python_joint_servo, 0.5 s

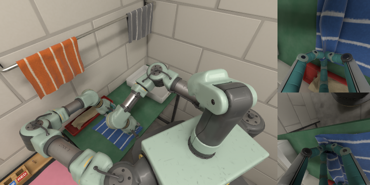R joints 96 -17 -116 96 127 -111 77, 376 56 855, 20 -43 -88, 37 86 -34, 4, tips 0 -1 146, 8 10 146, -14 7 143. L joints 86 42 -103 96 111 -61 43, 542 148 854, 12 -39 -91, -89 36 -27, 0, tips 0 9 144, 6 -3 142, -7 -3 142. Torso joints 347. Base. Camera -64 210 1625, 64 -27 -72, -42 -91 -3
right.servo_j([1.672, -0.295, -2.022, 1.671, 2.209, -1.930, 1.336])
right.gripper.move(0.004)
right.move_thumb(0.000, -0.001, 0.146)
right.move_index(0.008, 0.010, 0.146)
right.move_middle(-0.014, 0.007, 0.143)
left.servo_j([1.508, 0.734, -1.795, 1.677, 1.930, -1.069, 0.754])
left.gripper.move(0.000)
left.move_thumb(0.000, 0.009, 0.144)
left.move_index(0.006, -0.003, 0.142)
left.move_middle(-0.007, -0.003, 0.142)
torso.move(0.347)
base.move(0.000, 0.000, 0.000)

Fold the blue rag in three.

right.servo_j([1.713, -0.358, -2.082, 1.636, 2.302, -2.028, 1.390])
right.gripper.move(0.035)
right.move_thumb(0.000, 0.028, 0.121)
right.move_index(-0.028, -0.016, 0.111)
right.move_middle(0.015, -0.009, 0.120)
left.servo_j([1.407, 0.810, -1.687, 1.711, 1.898, -0.883, 0.597])
left.gripper.move(0.027)
left.move_thumb(0.000, -0.015, 0.127)
left.move_index(-0.021, 0.012, 0.117)
left.move_middle(0.022, 0.012, 0.117)
